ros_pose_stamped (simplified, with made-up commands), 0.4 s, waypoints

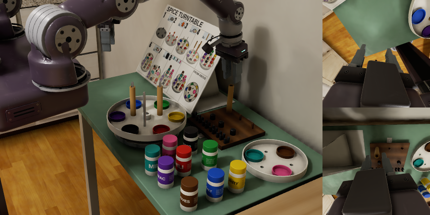R 648 -173 148, 17 1 -99, 3 -100 0, 33. L 411 197 200, 1 0 -100, -67 -74 0, 60. Base. Camera -275 -1000 704, 53 69 -48, 79 -61 0
right_pose: {position: {x: 0.6481, y: -0.1734, z: 0.1485}, orientation: {x: -0.996, y: -0.015, z: -0.083, w: 0.002}}
right_gripper: {position: 0.0327}
left_pose: {position: {x: 0.4107, y: 0.1971, z: 0.2002}, orientation: {x: -0.933, y: 0.359, z: -0.003, w: 0.001}}
left_gripper: {position: 0.0596}
base: {forward: 0.0000, left: 0.0000, turn_left: 0.000}

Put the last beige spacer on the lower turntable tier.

right_pose: {position: {x: 0.6498, y: -0.1732, z: 0.1447}, orientation: {x: -0.996, y: -0.013, z: -0.086, w: 0.000}}
left_pose: {position: {x: 0.4102, y: 0.1972, z: 0.2004}, orientation: {x: -0.933, y: 0.359, z: -0.003, w: 0.001}}
base: {forward: 0.0001, left: 0.0000, turn_left: 0.000}
